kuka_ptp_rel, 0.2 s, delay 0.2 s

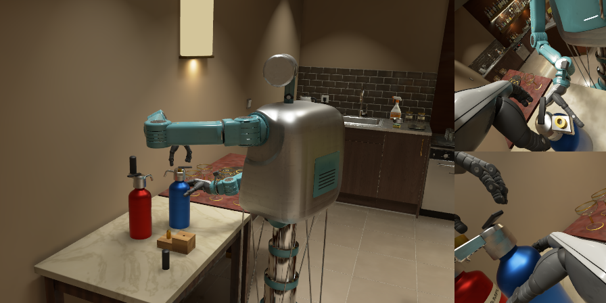R joints 40 3 -90 78 134 51 -2, 453 168 1026, 39 89 -24, 92 -40 0, 96, tips 15 -12 123, 22 105 125, 4 106 125. L joints 87 49 -87 92 117 -66 -55, 456 177 1165, 0 -1 -100, 2 100 -1, 75, tips 15 -1 124, 24 -91 125, 6 -91 125. Torso joints 477. Base. Camera -866 1311 1668, 65 -71 -25, -73 -68 3

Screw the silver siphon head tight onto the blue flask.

R: PTP_REL {A1 -0.05, A2 0.13, A3 0.03, A4 0.28, A5 0.03, A6 0.09, A7 -0.11}
L: PTP_REL {A1 0.03, A2 -0.10, A3 -0.01, A4 -0.01, A5 -0.05, A6 0.01, A7 0.10}
L: GRIP(75.3)
